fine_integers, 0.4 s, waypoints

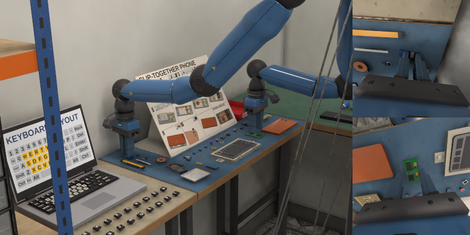R 367 -139 31, 0 0 -100, 1 100 0, 40. L 626 282 17, 0 0 -100, 99 -13 0, 16. Base. Camera -528 1428 706, 60 -73 -33, -78 -62 -3
36652,-13922,3102,121,31390,69,4031,62565,28244,1670,-23600,-20677,48,1559,0,0,0

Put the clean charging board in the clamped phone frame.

36657,-13915,3101,121,31390,69,4031,62585,28249,1735,-23609,-20692,87,759,-12,-17,-1
